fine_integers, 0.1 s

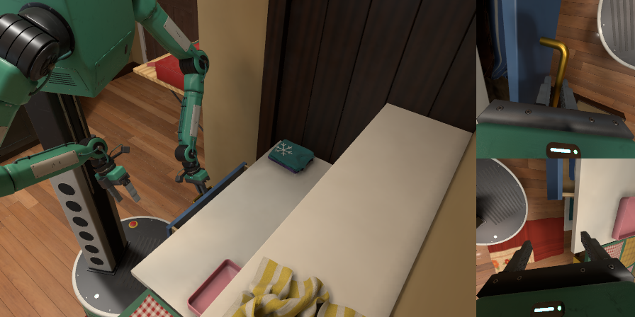R 152 -139 908, 45 -13 -89, 85 -26 47, 90. L 352 115 699, 38 -19 -90, -80 43 -43, 17. Base. Camera 649 -884 1812, -12 75 -66, 98 18 3
15196,-13911,90762,21919,16237,4075,8970,35200,11546,69883,-14709,24457,-5399,1705,0,0,0

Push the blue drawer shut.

15207,-13918,90757,21918,16236,4076,8970,37560,10332,69991,-14566,24246,-5699,1665,2,1,-2
